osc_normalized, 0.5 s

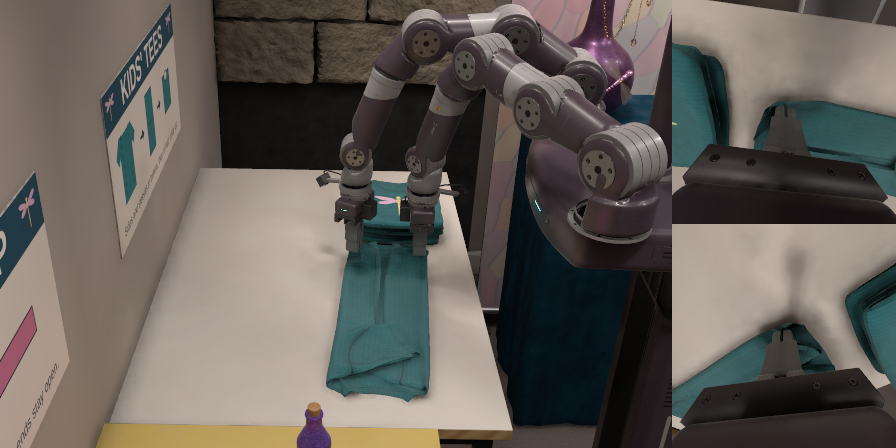R 481 -181 53, 0 1 -100, -42 -91 -1, 2. L 339 -176 54, -1 -8 -100, 0 100 -8, 2. Base. Camera 435 1358 967, 5 -87 -49, -100 -6 2

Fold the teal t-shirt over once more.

[0.002, 0.124, 0.228, 0.016, 0.008, -0.011, 0.92, 0.003, 0.128, 0.230, -0.109, 0.005, 0.001, 0.96, 0.000, 0.000, 0.000]
